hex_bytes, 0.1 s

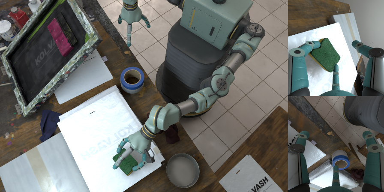R -55 849 720, 0 100 0, 77 0 -64, 142, tips 0 -82 147, 71 41 147, -71 41 147. L -78 896 119, -59 59 -56, -43 -81 -40, 92, tips 0 55 147, 46 -28 146, -47 -28 147. Camera 1029, 0 91 40, 100 0 0

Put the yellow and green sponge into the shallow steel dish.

800800800800800800000800800800800800800800800800800800800800800800612800800800800800800800800800
